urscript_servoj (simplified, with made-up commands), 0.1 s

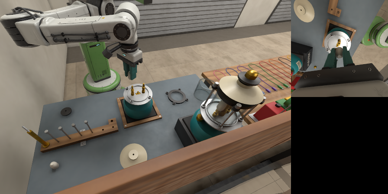R joints 65 93 -81 118 -83 97 128, 691 -42 261, -1 1 -100, -97 -26 1, 23. Torso joints 441. Base. Camera 1107 -257 637, -54 39 -75, 55 83 4
servoj([1.1384, 1.6146, -1.4184, 2.0563, -1.4519, 1.6845, 2.2388])
rq_move(193)
set_torso([0.441])
set_base([0.000, 0.000, 0.0000])

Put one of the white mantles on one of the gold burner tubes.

servoj([1.1253, 1.5865, -1.4395, 2.0590, -1.4864, 1.6766, 2.2493])
rq_move(196)
set_torso([0.443])
set_base([0.000, 0.000, 0.0003])
